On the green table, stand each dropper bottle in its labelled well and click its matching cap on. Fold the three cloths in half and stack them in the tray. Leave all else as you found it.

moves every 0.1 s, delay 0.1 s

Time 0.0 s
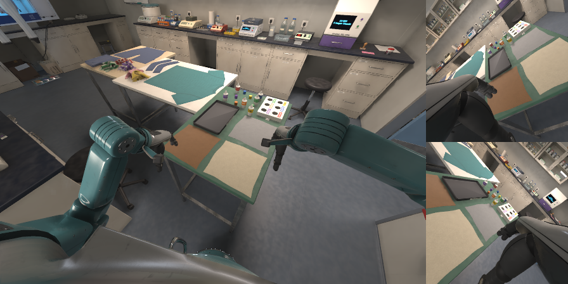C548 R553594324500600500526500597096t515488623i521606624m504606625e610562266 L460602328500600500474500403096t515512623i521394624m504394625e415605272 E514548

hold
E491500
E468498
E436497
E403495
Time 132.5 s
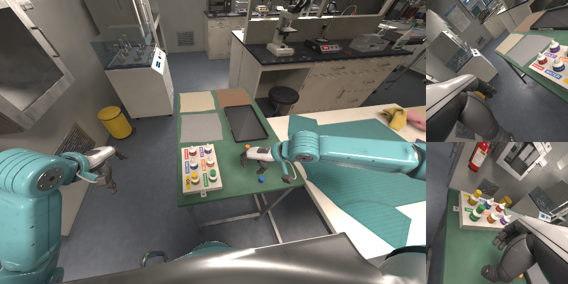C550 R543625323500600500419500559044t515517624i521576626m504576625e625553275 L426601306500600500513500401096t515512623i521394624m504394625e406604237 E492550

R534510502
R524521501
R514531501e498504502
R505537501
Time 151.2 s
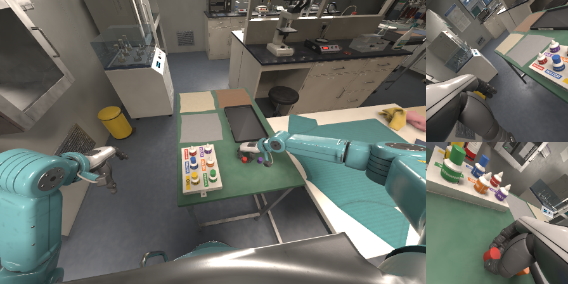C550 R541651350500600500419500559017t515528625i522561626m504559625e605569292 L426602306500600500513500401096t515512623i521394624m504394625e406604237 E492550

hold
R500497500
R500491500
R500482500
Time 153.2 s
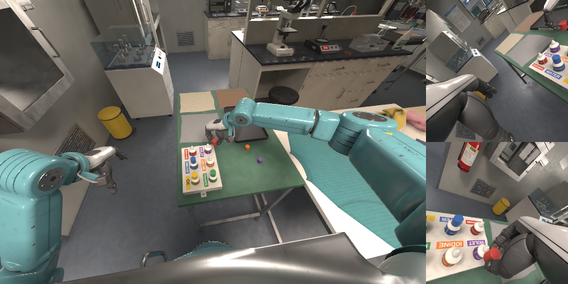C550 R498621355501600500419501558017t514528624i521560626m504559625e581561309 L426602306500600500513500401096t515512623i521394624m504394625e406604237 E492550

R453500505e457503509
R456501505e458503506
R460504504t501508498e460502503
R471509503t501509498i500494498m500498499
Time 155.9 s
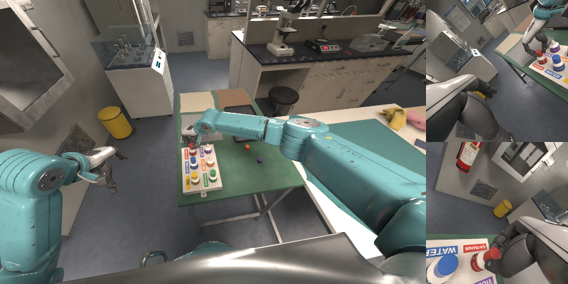C550 R475633358500600500419500558016t514529624i522561626m504559625e556568310 L426602306500600500513500401096t515512623i521394624m504394625e406604237 E492550

R500504500
R500503500
R500503500500501500500
R500500500500500500500
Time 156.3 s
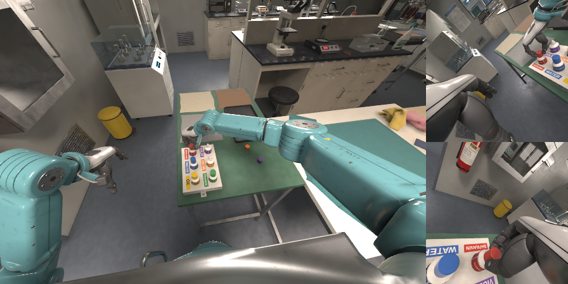C550 R475633358500600500419500559016t514529624i522560626m504559625e556568310 L426602306500600500513500401096t515512623i521394624m504394625e406604237 E492550

hold
hold
hold
hold
hold
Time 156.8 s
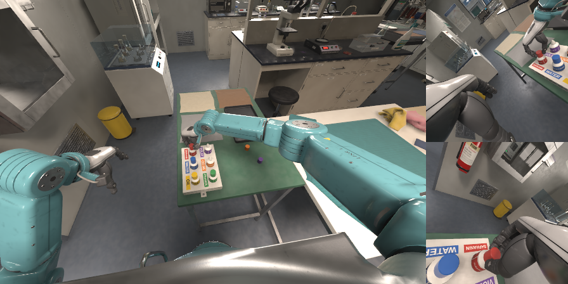C550 R475633358500600500419500558016t514529624i522560626m504559625e556568309 L426602306500600500513500401096t515512623i521394624m504394625e406604237 E492550

R501502500t502515496i499490497m500496499
R501504500500501500500t503523492i499484494m500494497
R500507500t503525491i498483493m500493497
R500509500t503526491i498482493m501492497
R501510500
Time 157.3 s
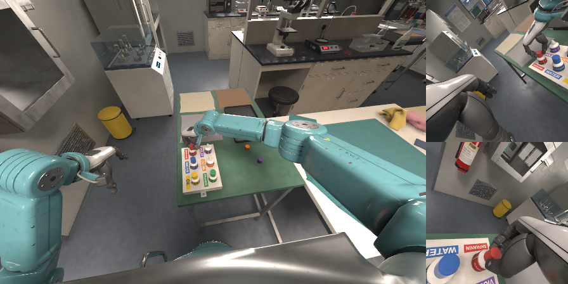C550 R475634358500600501419499559014t514529624i520560625m504557624e556569310 L426601306500600500513500401096t515512623i521394624m504394625e406604237 E492550

R501511500t504526491m501494498
hold
R501512499t504526491m500493497
hold
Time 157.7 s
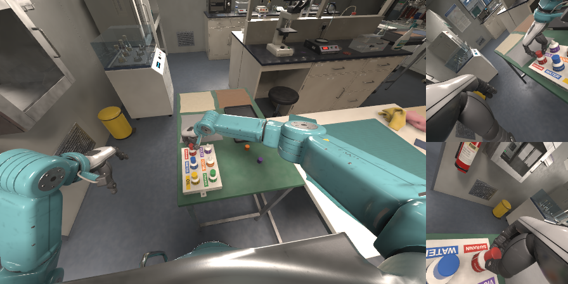C550 R475634358499600501419499559014t514529624i520559625m505557624e555569310 L426602306500600500513500401096t515512623i521394624m504394625e406605237 E492550

R502512499
hold
R501512499
R501513499
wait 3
R502510499
R502507499
R502505499
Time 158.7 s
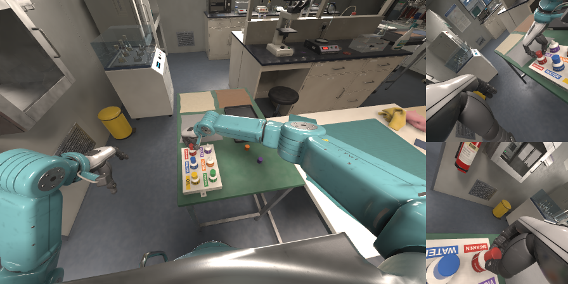C550 R475634358499600501419499559014t514529624i520559625m504556624e555569310 L426602306500600500513500401096t515512623i521394624m504394625e406604237 E492550

R502503499
R501501499
R501500499
R501499500
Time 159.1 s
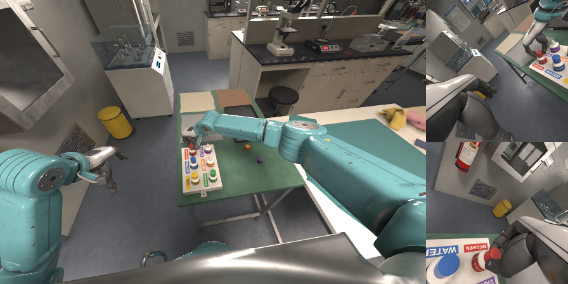C550 R475634358500600500419500559014t514529624i520559626m504557625e556569309 L426601306500600500513500401096t515512623i521394624m504394625e406604237 E492550

R501498500
hold
R500498500
hold
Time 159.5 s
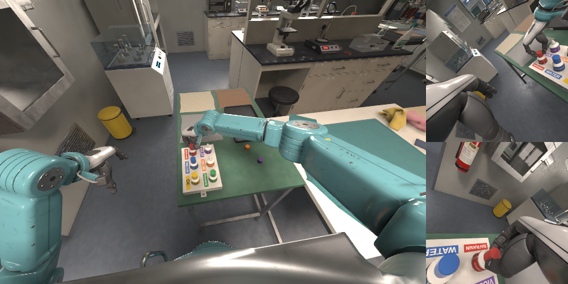C550 R475633358500600500419500559014t514529624i520559626m504557625e556569309 L426601306500600500513500401096t515512623i521394624m504394625e406604237 E492550

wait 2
R500501499
R500502499
hold
R501502500
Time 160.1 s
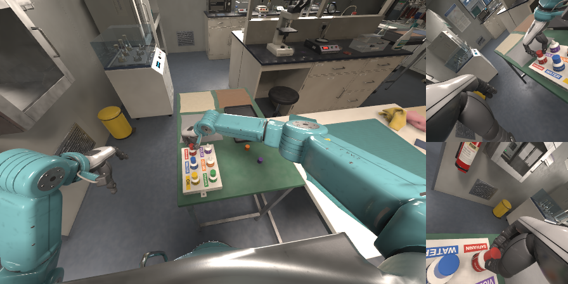C550 R475634358500600500419500559014t514529624i520559626m504557624e556569309 L426602306500600500513500401096t515512623i521394624m504394625e406604237 E492550

hold
hold
Rt502519494i500486495m500494498
Rt501507498i500495498m500498499
Rt500499500i500501500m500501500
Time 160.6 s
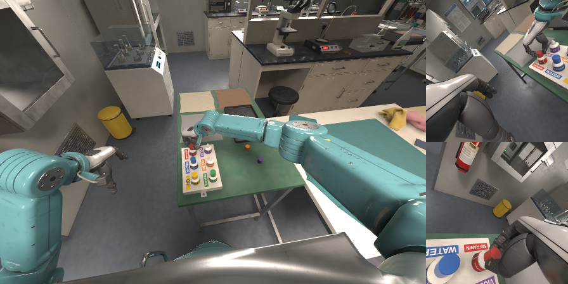C550 R475634358500600500419500559014t514529624i521559626m504557625e556569309 L426602306500600500513500401096t515512623i521394624m504394625e406604237 E492550

R500501500t500499500
Rt500499500i499502500m500502500
Rt500498500i499502500m500503500
Rt501495500i500507500m500508500
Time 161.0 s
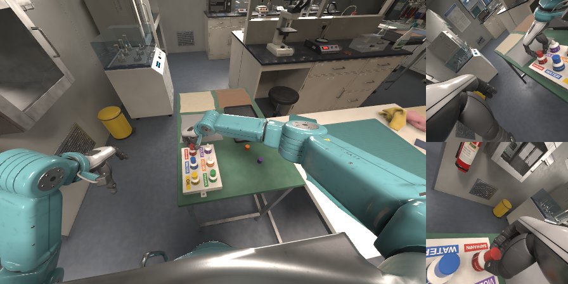C550 R475634358500600500419500559019t514526625i520562626m504559625e556569309 L426602306500600500513500401096t515512623i521394624m504394625e406604237 E492550

Rt501491499i500513499m500514500
Rt501490500i501513500m500515501
Rt500495500
Rt500498500
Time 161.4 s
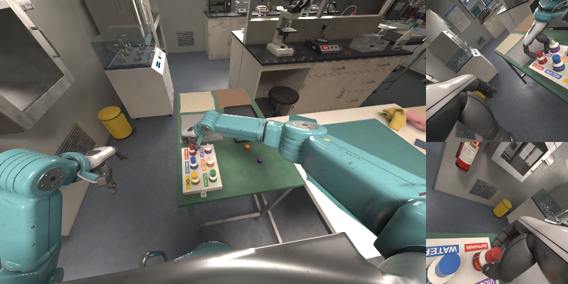C550 R475634358500600500419500559042t515518624i521575625m504574625e556569309 L426602306500600500513500401096t515512623i521394624m504394625e406604237 E492550

hold
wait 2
R500497500
R500492500
R501485500
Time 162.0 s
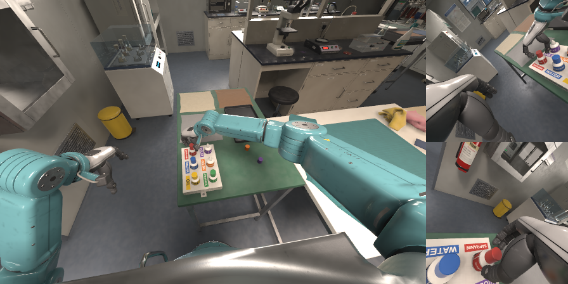C550 R475633358500600500419500559044t515517624i521576626m504576626e556568309 L426602306500600500513500401096t515512623i521394624m504394625e406604237 E492550

R502479500
R508477499
R515479498499499500500
R526487498
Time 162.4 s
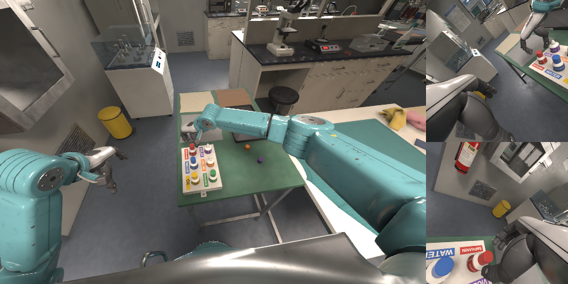C550 R477625357500600500419500559044t515517624i521577626m504576626e562565311 L426602306500600500513500401096t515512623i521394624m504394625e406604237 E492550

R533494498e534495499
R538501497e537497496
R540502496e538497493
R540502496
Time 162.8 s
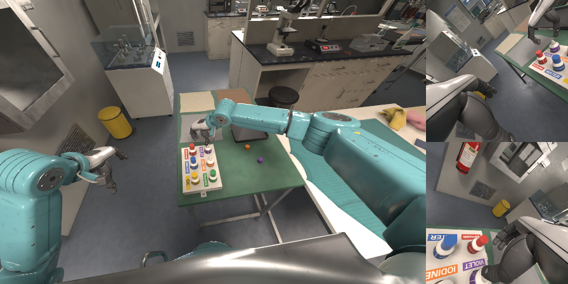C550 R491623356500600500419500558044t515517624i521577626m504576626e577563309 L426601306500600500513500401096t515512623i521394624m504394625e406604237 E492550

R540502496
R540502496
R541502496
R541502496500500500500
